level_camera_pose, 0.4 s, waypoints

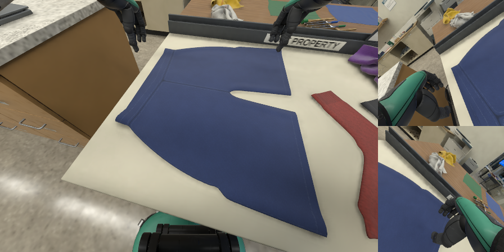R 291 205 455, 0 100 -2, 10 2 100, 49, tips 15 15 124, 21 79 125, 4 79 125, -12 80 122, -27 82 109. L -163 203 450, 0 100 -1, -9 -1 -100, 50, tips 15 -15 124, 21 -79 125, 4 -80 125, -12 -80 122, -27 -82 109. Base. Head 0 35. Camera 1070, 0 85 53, 100 0 0
R573551364500600498510502600049t500500500i500500500m500500500r500500500l500500500 L459551363500600499491499400050t500500500i500500500m500500500r500500500l500500500 B500500500 E500500

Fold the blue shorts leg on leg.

R588558386500600499520501598050t500499500 L480557383500600500480500402051t500501500
